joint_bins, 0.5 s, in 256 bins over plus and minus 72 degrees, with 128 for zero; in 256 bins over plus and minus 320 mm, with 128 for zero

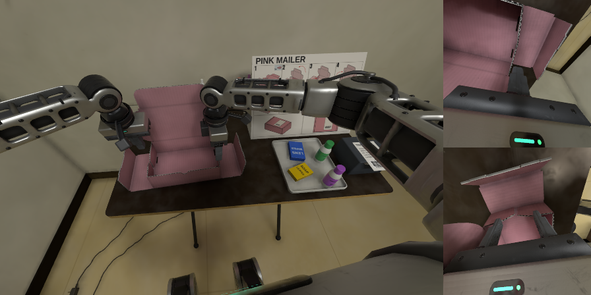R joints 75 22 -90 83 78 -82 -27, 475 -77 75, -1 1 -100, -100 4 1, 65. L joints 76 37 -86 92 71 -79 53, 511 159 108, 18 -2 -98, 4 100 -2, 0. Torso joints 380. Base. Head -12 50. Camera 113 -16 513, 63 -13 -76, -21 -98 0

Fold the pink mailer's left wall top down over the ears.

128 128 128 128 128 128 128 153 124 155 129 135 126 146 110 70 128 128 128 128 128 128
